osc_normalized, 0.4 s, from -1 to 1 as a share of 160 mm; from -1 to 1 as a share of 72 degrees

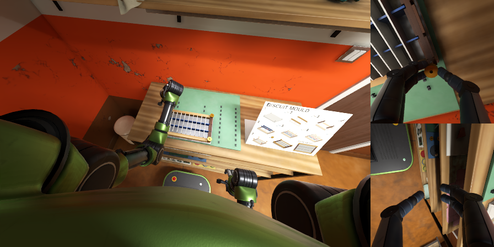R 189 -221 831, 38 0 -93, 93 0 38, 31, tips 0 -25 145, 12 23 147, -12 23 146. L 573 213 897, 0 0 -100, 45 89 0, 17, tips 0 18 145, 12 -16 147, -12 -17 146. Base. Camera 95 11 1614, 45 8 -89, 18 -98 0

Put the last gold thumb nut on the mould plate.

[0.000, 0.000, 0.000, 0.000, 0.000, 0.000, 0.50, 0.000, 0.000, 0.000, 0.000, 0.000, 0.000, 0.000, 0.000, 0.000, -0.022, 0.014, -0.008, 0.000, 0.000, 0.000, 0.96, 0.000, 0.000, 0.000, 0.000, 0.000, 0.000, 0.000, 0.000, 0.000, 0.000, 0.000, 0.000]
